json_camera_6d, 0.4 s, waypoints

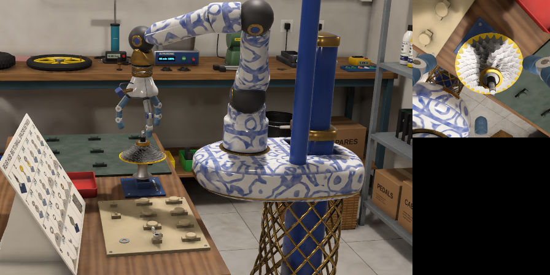R -186 -34 1830, -3 95 31, -38 -30 87, 109, tips 0 -65 147, 53 30 147, -53 31 147. Base. Camera 689, 4 -96 -28
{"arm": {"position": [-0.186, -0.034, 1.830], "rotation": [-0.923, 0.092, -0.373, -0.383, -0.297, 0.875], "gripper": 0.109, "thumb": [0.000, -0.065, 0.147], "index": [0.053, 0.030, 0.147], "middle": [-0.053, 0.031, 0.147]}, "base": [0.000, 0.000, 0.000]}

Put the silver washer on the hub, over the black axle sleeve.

{"arm": {"position": [-0.188, 0.027, 1.754], "rotation": [-0.911, 0.103, -0.400, -0.412, -0.286, 0.865], "gripper": 0.080, "thumb": [0.000, -0.054, 0.146], "index": [0.038, 0.022, 0.146], "middle": [-0.038, 0.022, 0.146]}, "base": [0.000, 0.000, 0.000]}
